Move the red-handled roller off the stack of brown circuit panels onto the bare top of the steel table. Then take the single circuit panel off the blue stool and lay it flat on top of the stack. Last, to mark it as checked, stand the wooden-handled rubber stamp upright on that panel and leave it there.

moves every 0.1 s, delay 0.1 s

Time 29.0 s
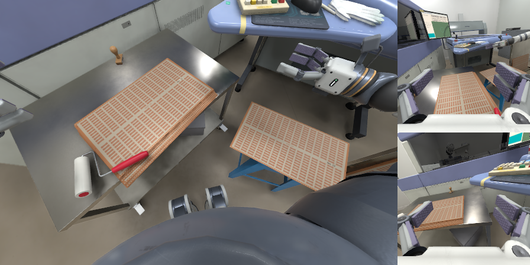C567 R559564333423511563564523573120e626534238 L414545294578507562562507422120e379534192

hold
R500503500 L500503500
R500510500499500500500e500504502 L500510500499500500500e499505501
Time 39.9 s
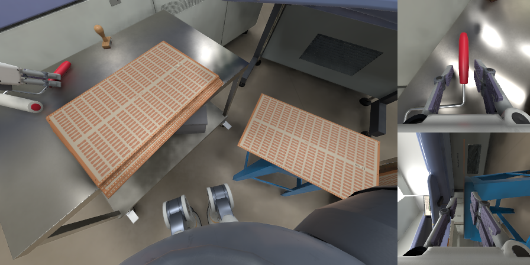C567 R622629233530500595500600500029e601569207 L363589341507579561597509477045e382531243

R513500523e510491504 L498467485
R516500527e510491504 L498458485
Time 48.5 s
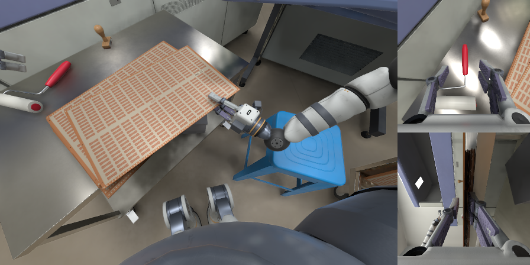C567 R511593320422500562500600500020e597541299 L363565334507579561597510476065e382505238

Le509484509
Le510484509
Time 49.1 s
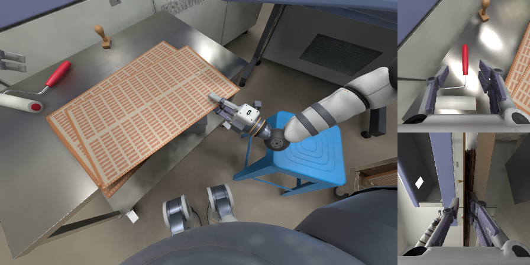C567 R512593320422500562500600500020e598541298 L363565335506578562597510478065e388497243

R515500484 L523506525510493499500
R519498480 L532508534513490498500
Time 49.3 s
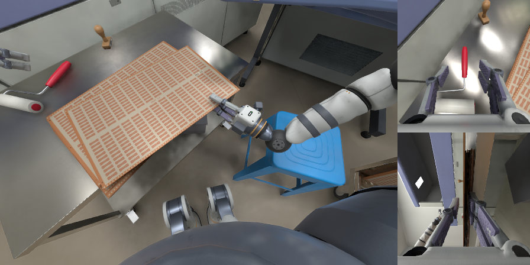C567 R514593318422501562500600500020e600541296 L366566338505576565598510480065e388497244

R520494480 L537510540515489498500
R517490483 L539510543517488497500
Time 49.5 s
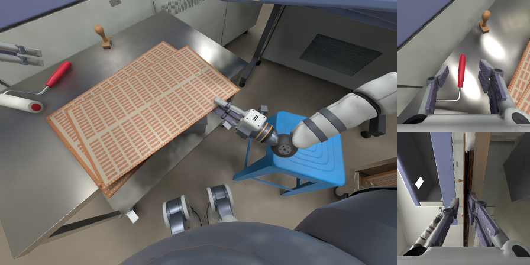C567 R517592313422501563500600499020e604540293 L372568345501570572599510488065e390497248

R511489489 L541510544518488497500
R503490496 L541510544518488497500
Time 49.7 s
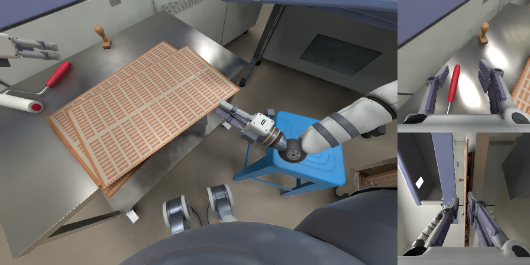C567 R521590310422501563501600499020e607538291 L380570354496561579600509498065e393500254

R495494503 L541510545518488498500
R490498509 L540510543517488498500e527527538
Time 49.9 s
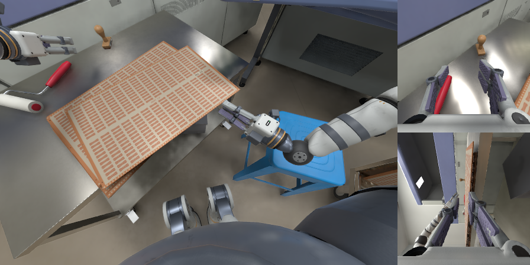C567 R521588310422501563500600500020e607537290 L387572363490552585599508507065e397505261

R486501513e495502506 L539509541517489497500e529531536
R484501515e486502514 L534508535515490497500e528532529
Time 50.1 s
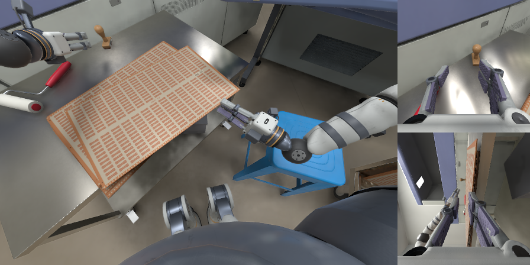C567 R518588312422500562500600500020e606538292 L397574373482540590598504518065e403510268

R481500516e480501519 L524506526511493498500e522527520
R480501517 L515505515507496499500e514520514
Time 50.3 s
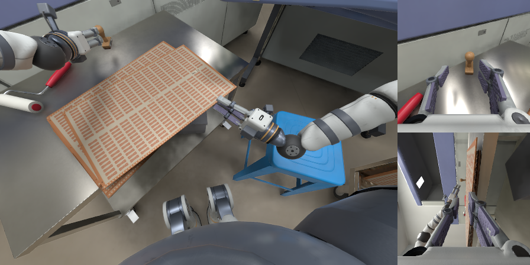C567 R515588315422500562500600500020e602538295 L401576378478535591597502523065e408516273

R479499518 L508500508504498500500e506510505
R480500517 Le503503502
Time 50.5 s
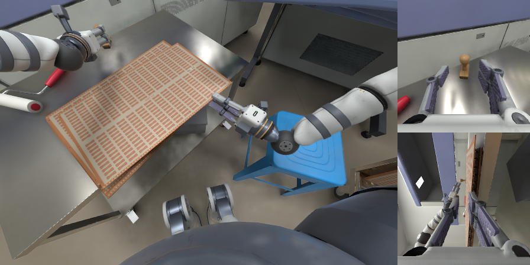C567 R511588318422500562500600500020e599538298 L403576380476531592597500525065e409517274

R482501516
R487501512500500500500
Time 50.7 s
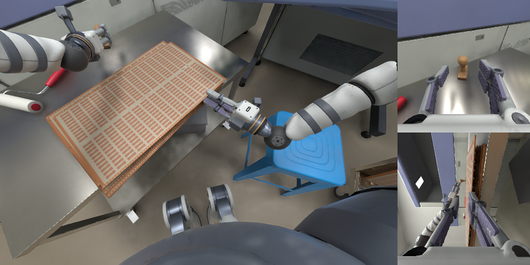C567 R507588322422500562500600500020e595539301 L404576380476531592597500526065e410518274

hold
hold
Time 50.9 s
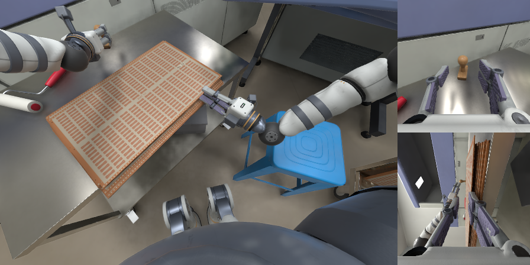C567 R505588324422500562500600500020e594539302 L404576380476531592597500525065e410518274

R500500500
hold
hold
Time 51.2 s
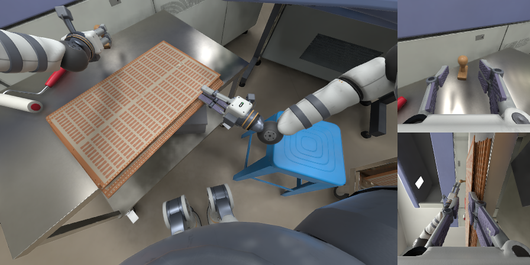C567 R505588324422500562500600500020e594539302 L404576380476531592597500525065e410518274

R505500496
R511500491500500500540
R525500487500500500540
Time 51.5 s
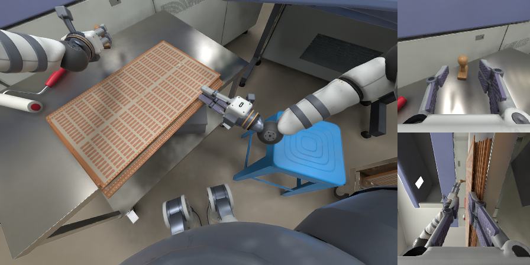C567 R506588323422500562500600500020e596539300 L404576380476531592597500525065e410518274

R538500485500500500540
R548500491500500500540
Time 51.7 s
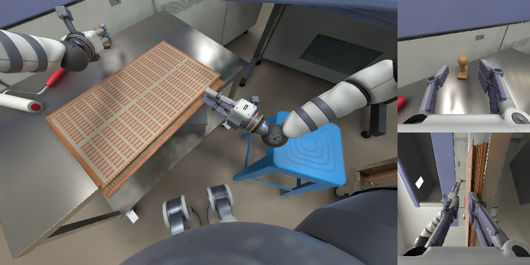C567 R511588320422500562500600500027e601537296 L404576380476531592597500525065e410518274

R551500499500499501540
R542500505501500501540
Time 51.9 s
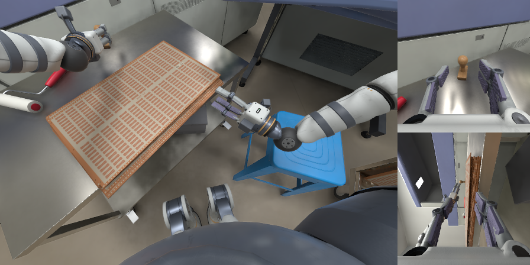C567 R524588319422500562500600500060e609534290 L404576380476531592597500525065e410518274

R530500505
R516501503500500500500
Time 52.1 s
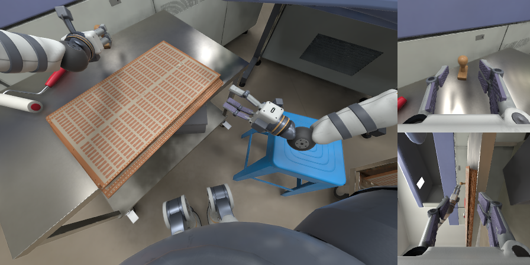C567 R529588319422500562500600500077e613532285 L404576380476531592597500525065e410518274

hold
hold
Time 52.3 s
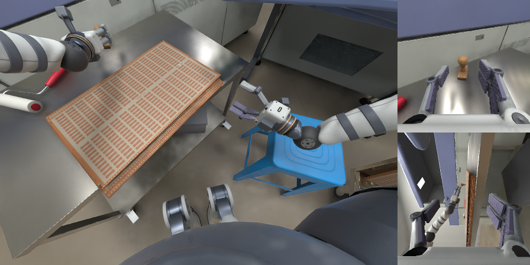C567 R532588320421500562500600500100e614532284 L404576380476531592597500525065e410518274

hold
hold
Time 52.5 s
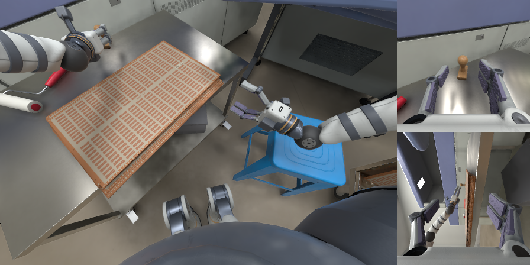C567 R532588320422500562500600500100e614532284 L404576380476531592597500525065e410518274

hold
R500499500 L500499500
R500498500e502500498 L500498500e498500499
Re506503493 Le497501499
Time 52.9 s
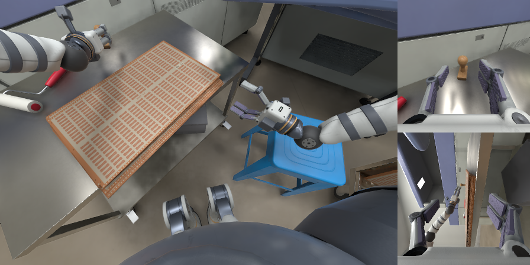C567 R532587320421500562500600500100e614531283 L404575380476531592597500525065e410517274

Re510507487 Le496502499
Re513511480 Le497501499
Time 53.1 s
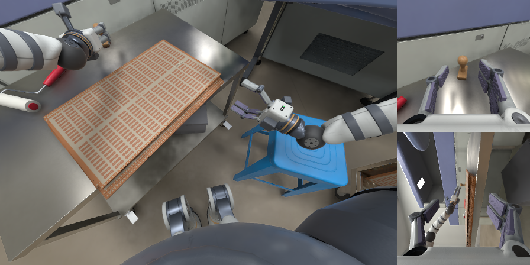C567 R532585319422500562500600500100e616530281 L404573380476531592597500525065e409515273

Re515514475 Le497502499
Re516518469 Le496502498
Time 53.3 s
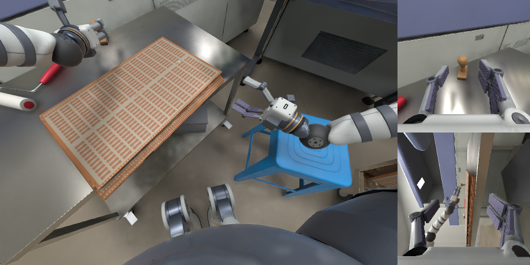C567 R532582319422500562500600500100e619529275 L404570379476531592597500525065e409512272

R500500500e516524463 Le496504498
Re515530457 L499499500e497503498
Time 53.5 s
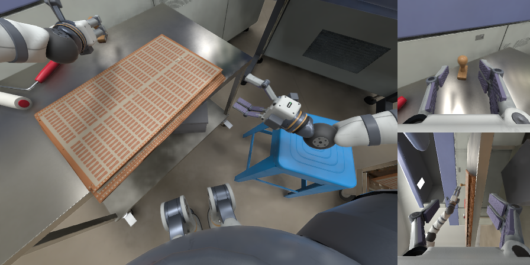C567 R532578318422500562500600500100e622530267 L405566378476531592597500525065e408509271

R500500500e511527463 L500500500e498503499
Re506519474 L500501501
